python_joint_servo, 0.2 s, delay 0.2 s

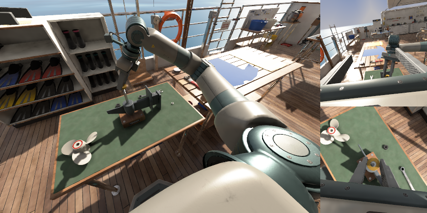R joints 78 34 -53 114 -100 96 24, 612 -93 277, 30 35 -89, 76 -65 0, 37. L joints 81 35 -38 74 134 -74 136, 681 119 551, -2 -100 -7, -100 2 2, 128. Torso joints 635. Base. Camera 126 -39 600, 59 -34 -73, -50 -87 0
right.servo_j([1.364, 0.592, -0.933, 1.990, -1.742, 1.683, 0.424])
right.gripper.move(0.037)
left.servo_j([1.415, 0.602, -0.660, 1.298, 2.343, -1.296, 2.378])
left.gripper.move(0.128)
torso.move(0.635)
base.move(0.000, 0.000, 0.000)

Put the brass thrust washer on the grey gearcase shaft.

right.servo_j([1.329, 0.603, -0.945, 2.006, -1.772, 1.659, 0.420])
right.gripper.move(0.028)
